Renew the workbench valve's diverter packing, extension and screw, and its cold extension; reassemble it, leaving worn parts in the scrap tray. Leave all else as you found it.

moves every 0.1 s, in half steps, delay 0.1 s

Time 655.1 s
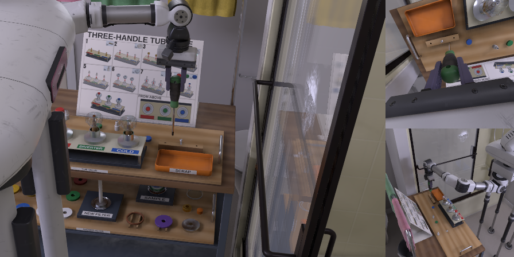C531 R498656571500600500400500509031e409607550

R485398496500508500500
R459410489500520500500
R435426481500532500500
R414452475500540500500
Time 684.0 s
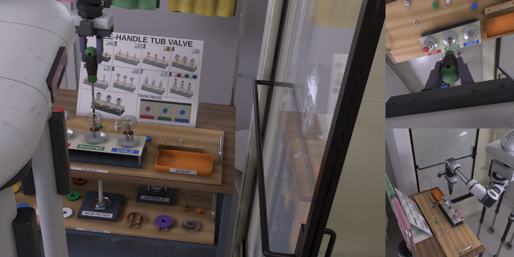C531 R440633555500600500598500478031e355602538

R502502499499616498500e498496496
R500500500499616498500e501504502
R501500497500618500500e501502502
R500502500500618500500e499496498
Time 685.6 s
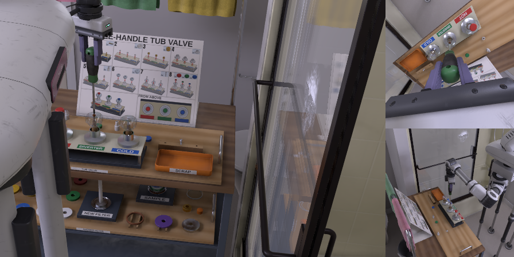C531 R439634555500600500415500553031e354603538

R500504500
R500506500
R500508500500494500500
R500508500500484500500
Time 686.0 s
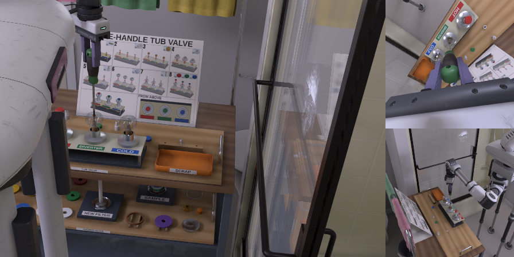C531 R439635555500600500427500569031e355605539

R500508500500468500500
R500506500500434500500
R502506499498402501500
R502506499498388501500e494464478
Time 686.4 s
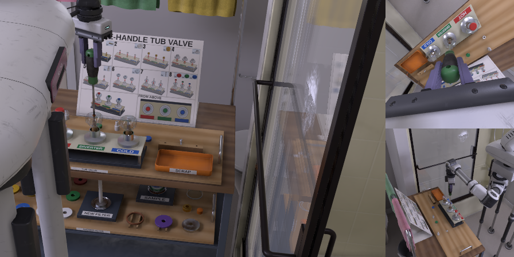C531 R439635555500600501408500538031e354602538

R502506499500384500500
R502506499500384500500e496482488
R502508499500384500500e501502502
R501506502498384501500e500498500
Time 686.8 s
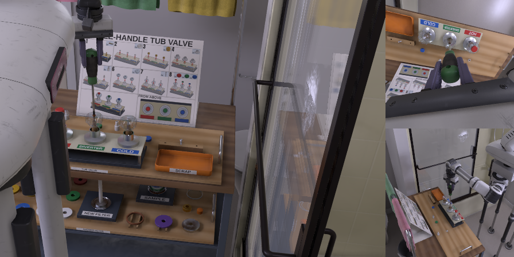C531 R440635555500600501410500456031e353595533

R501506502497384499500e500502500
R501506502500384500500e499506503
R502508499500384500500e498502501
R501506502500384500500e499506503
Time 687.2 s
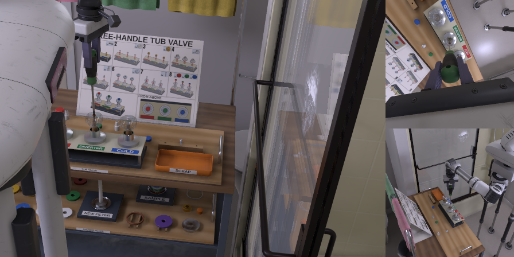C531 R440635555500600500484500401031e353594533

R501506502500384500500e498510505
R501506502500384500500e497500499
R501508502500384500500e497500499
R500506500500384500500e498506501
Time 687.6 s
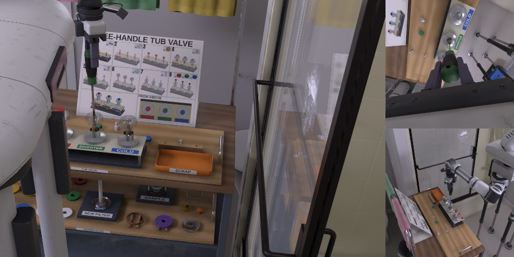C531 R440635555500600500556500417031e354595534

R498506501500384500500e497502499
R498506501500384500500e497502499
R500508500500384500500e497500499
R500508500500384500500e499500498
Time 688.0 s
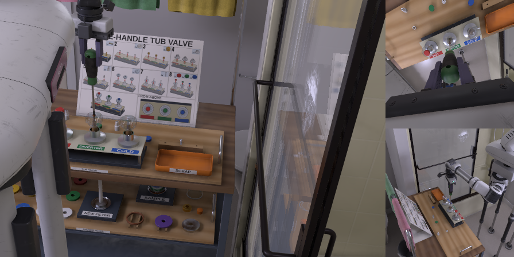C531 R440635556500600500599500487031e353595533

R498506501500382500500e497508504
R498506501498382501500e496506502
R500506500498392501500e497500499
R500506500500432500500
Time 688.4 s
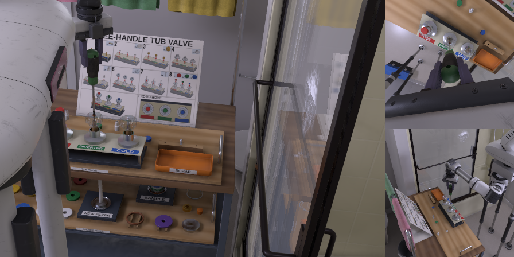C531 R439635556500600500569500573031e353594533

R500508500500474500500e499506503
Re498510505
hold
R500506500
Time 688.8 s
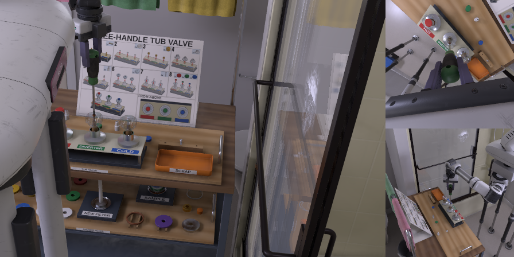C531 R439635556500600500560499580031e353595533

R500496500500504500500
R500486500500514500500
R500484500500554500500
R500492500500594500500
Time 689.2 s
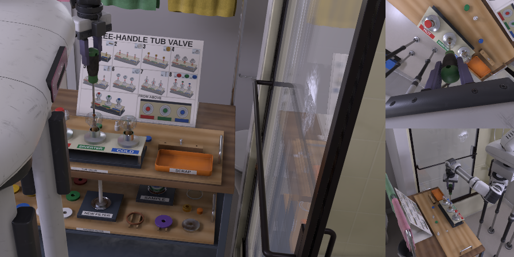C531 R439633556500600500567499574031e353595533

R501500502497612499500
R503502501497616499500e506528517
R503500501500618500500e503500501
R501500497502618499500e501502502
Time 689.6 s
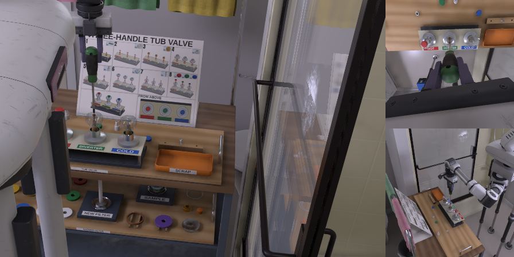C531 R440633556500600499600500500031e355602538

R501500497499616498500e498502501
R502502499499616498500e498496496
R500500500500616500500e501504502
R499500498500618500500e501502502
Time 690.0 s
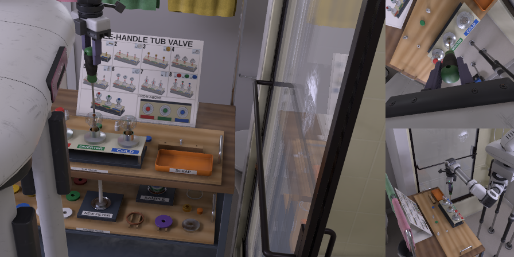C531 R440633555500600500556500417031e355602538

R500500500499618498500e499496498
R500500500499616498500e500502500
R499500498500616500500e500500500
R499502498500618500500e500500500
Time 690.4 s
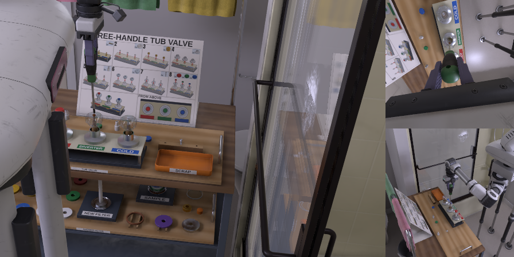C531 R440633555501600500483500401031e355602538

R499500498500618500500e500500500
R499500498499616498500e500500500
R500500500499616498500e500502500
R498502501500618500500e499498498
